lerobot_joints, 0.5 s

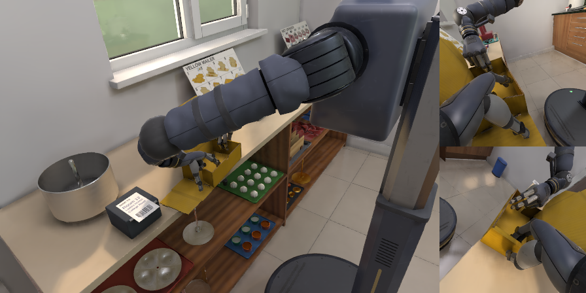R joints 44 21 -56 66 87 -69 -75, 520 -53 822, -2 8 -100, -16 98 8, 5, tips 15 36 123, 23 57 124, 7 56 124, -10 44 56, -22 42 51. L joints 63 35 -104 62 -32 62 95, 451 134 819, -43 -23 -88, -7 97 -22, 96, tips 15 12 123, 25 -107 124, 6 -106 125, -9 -40 65, -24 -38 60. Torso joints 776. Base. Camera -120 715 1433, 56 -64 -52, -78 -62 -8
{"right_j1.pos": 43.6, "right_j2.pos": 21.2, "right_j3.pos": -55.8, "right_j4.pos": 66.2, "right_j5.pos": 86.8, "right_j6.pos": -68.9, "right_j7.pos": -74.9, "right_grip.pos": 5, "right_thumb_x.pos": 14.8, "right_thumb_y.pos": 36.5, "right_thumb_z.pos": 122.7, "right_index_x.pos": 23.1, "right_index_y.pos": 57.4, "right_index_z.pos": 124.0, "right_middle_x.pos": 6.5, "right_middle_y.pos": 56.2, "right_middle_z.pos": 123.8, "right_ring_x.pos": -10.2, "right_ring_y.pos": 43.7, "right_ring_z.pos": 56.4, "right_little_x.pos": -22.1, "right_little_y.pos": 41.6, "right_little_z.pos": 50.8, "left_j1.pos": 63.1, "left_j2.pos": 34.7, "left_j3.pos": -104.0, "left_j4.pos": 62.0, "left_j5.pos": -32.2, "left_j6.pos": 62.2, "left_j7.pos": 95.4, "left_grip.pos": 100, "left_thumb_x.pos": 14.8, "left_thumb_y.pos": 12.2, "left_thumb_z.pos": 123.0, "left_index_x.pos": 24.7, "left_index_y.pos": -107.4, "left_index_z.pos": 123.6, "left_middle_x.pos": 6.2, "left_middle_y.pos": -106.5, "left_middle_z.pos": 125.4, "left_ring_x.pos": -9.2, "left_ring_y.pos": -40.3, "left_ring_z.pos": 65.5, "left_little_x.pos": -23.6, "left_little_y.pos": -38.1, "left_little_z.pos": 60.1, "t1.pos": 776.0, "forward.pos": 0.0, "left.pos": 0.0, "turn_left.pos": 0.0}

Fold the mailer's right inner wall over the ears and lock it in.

{"right_j1.pos": 43.3, "right_j2.pos": 19.6, "right_j3.pos": -56.1, "right_j4.pos": 61.6, "right_j5.pos": 86.5, "right_j6.pos": -68.5, "right_j7.pos": -77.7, "right_grip.pos": 0, "right_thumb_x.pos": 16.6, "right_thumb_y.pos": 48.9, "right_thumb_z.pos": 118.9, "right_index_x.pos": 22.1, "right_index_y.pos": 54.4, "right_index_z.pos": 123.0, "right_middle_x.pos": 5.7, "right_middle_y.pos": 48.3, "right_middle_z.pos": 120.6, "right_ring_x.pos": -10.2, "right_ring_y.pos": 43.4, "right_ring_z.pos": 56.4, "right_little_x.pos": -21.4, "right_little_y.pos": 40.9, "right_little_z.pos": 51.5, "left_j1.pos": 62.6, "left_j2.pos": 34.1, "left_j3.pos": -104.3, "left_j4.pos": 61.1, "left_j5.pos": -32.5, "left_j6.pos": 62.4, "left_j7.pos": 95.0, "left_grip.pos": 100, "left_thumb_x.pos": 14.8, "left_thumb_y.pos": 12.5, "left_thumb_z.pos": 122.5, "left_index_x.pos": 25.7, "left_index_y.pos": -109.2, "left_index_z.pos": 122.7, "left_middle_x.pos": 6.6, "left_middle_y.pos": -106.3, "left_middle_z.pos": 124.8, "left_ring_x.pos": -10.4, "left_ring_y.pos": -39.5, "left_ring_z.pos": 66.5, "left_little_x.pos": -24.4, "left_little_y.pos": -38.1, "left_little_z.pos": 60.5, "t1.pos": 775.2, "forward.pos": 0.0, "left.pos": 0.0, "turn_left.pos": 0.0}
